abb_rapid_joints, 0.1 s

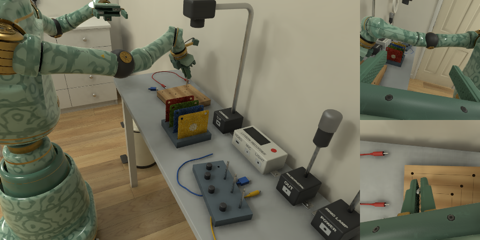R joints 80 -7 -49 41 63 -88 -139, 710 3 99, 41 16 -90, 37 -93 0, 5. L joints 34 61 -7 115 -59 75 -74, 428 206 329, 7 -100 -7, -100 -7 7, 110. Torso joints 270. Base. Camera 258 -960 558, 33 76 -55, 92 -38 4
T_ROB_R: MoveAbsJ [80.1,-6.6,-49.4,41.2,63.1,-88.0,-139.2], vmax, fine, tool0;
T_ROB_R: g_MoveTo 4.9;
T_ROB_L: MoveAbsJ [33.7,61.0,-6.6,115.2,-59.3,75.2,-73.8], vmax, fine, tool0;
T_ROB_L: g_MoveTo 110.0;
Set_torso [270.1];
Set_base [0.0,0.0,0.0];

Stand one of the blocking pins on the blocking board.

T_ROB_R: MoveAbsJ [80.6,-7.8,-49.7,38.0,62.3,-85.3,-140.9], vmax, fine, tool0;
T_ROB_R: g_MoveTo 0.0;
T_ROB_L: MoveAbsJ [33.8,61.0,-6.6,115.3,-59.3,75.1,-73.8], vmax, fine, tool0;
Set_base [0.0,0.1,0.0];
